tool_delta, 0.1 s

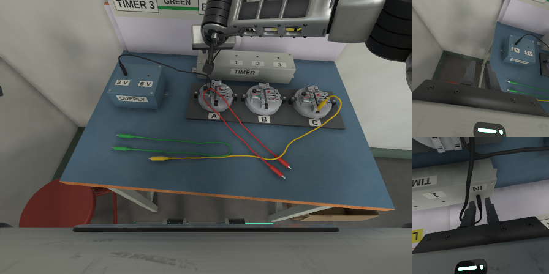R 12 354 520, -8 77 64, -100 -3 -8, 22. L -419 253 246, 0 67 75, 100 4 -4, 22. Base. Head 0 60. Camera 452, 0 87 50, 100 0 0

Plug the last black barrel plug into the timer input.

R525521463490501523501 L500500500 B500500500 E499499
